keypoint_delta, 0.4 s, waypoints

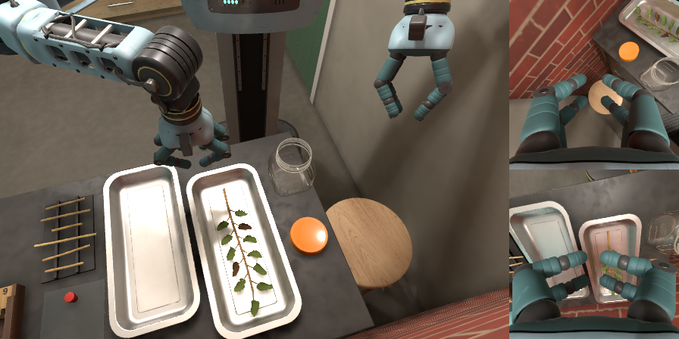R -108 489 316, 0 100 0, 99 0 13, 14, tips 19 -15 109, 19 15 108, -19 15 108, -19 -15 108. L 242 379 341, -1 79 -62, -86 31 41, 21, tips 19 19 131, 19 -18 131, -19 -18 131, -19 18 131. Base. Camera 635, 0 86 52, 100 0 0

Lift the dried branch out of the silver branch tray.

R505508498496499500505499502t500499500i500501501m500501501r500499501 L507500497494498496501493492t500500500i500499500m500499500r500501500 B500500500
